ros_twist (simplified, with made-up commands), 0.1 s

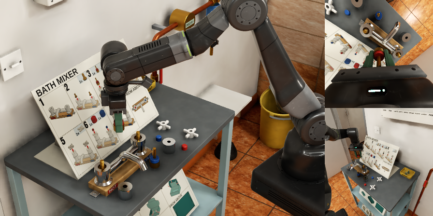R 464 401 164, 0 0 -100, -78 62 -1, 30. Base. Camera -501 1161 1046, 59 -58 -56, -70 -72 0

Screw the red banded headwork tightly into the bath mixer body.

twist: {linear: {x: -0.054, y: 0.155, z: 0.008}, angular: {x: 0.02, y: 0.03, z: 0.73}}
gripper: {position: 0.000}
cmd_vel: {linear: {x: 0.000, y: 0.000}, angular: {z: 0.00}}
